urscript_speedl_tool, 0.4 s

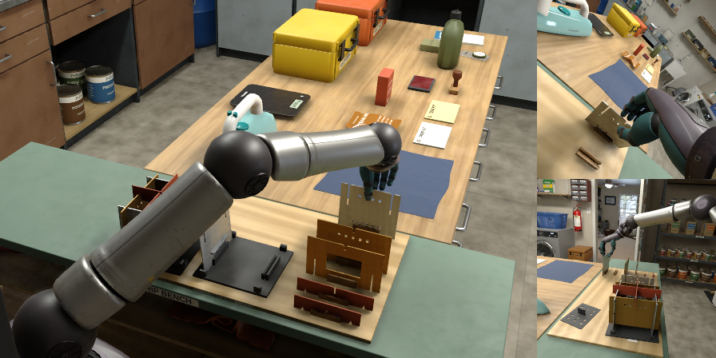R 234 759 1175, 4 99 13, 21 -13 97, 18, tips 15 30 124, 21 63 125, 4 63 125, -13 63 122, -28 65 110. Base. Camera 886, 1 53 85, 100 -2 0

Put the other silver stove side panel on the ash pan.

speedl(in_tool([-0.002, -0.002, 0.014, 0.00, 0.00, 0.00]), a=5)
rq_move(240)
set_thumb([0.000, 0.014, 0.000])
set_index([0.000, -0.017, 0.000])
set_middle([0.000, -0.019, 0.000])
set_ring([0.000, -0.021, 0.000])
set_little([-0.001, -0.020, 0.000])
set_base([0.000, 0.000, 0.000])
